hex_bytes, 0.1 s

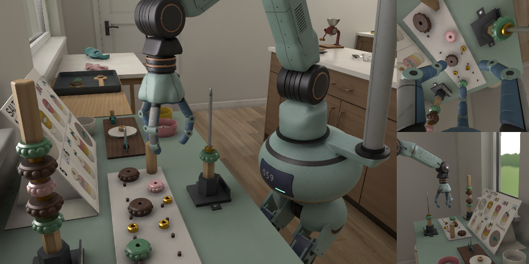R -72 285 667, 0 100 -1, 74 0 -68, 68, tips 0 -42 147, 37 21 147, -36 21 146. Camera 460, 0 37 93, 100 -1 0

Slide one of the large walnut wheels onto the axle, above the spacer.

7A77D288C7E8807708849800800800800800800800800800
